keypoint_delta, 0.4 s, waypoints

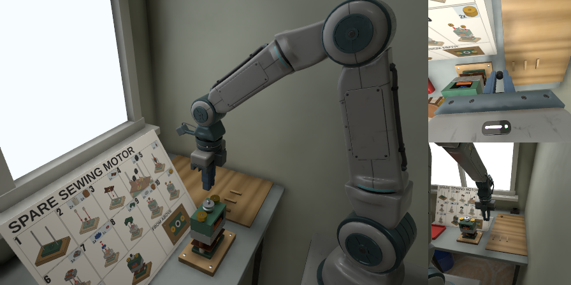R -9 493 652, 0 100 1, 46 0 89, 15. Base. Camera 626, 1 48 87, 100 -1 0

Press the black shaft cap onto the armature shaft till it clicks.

R501441419507500512493500486
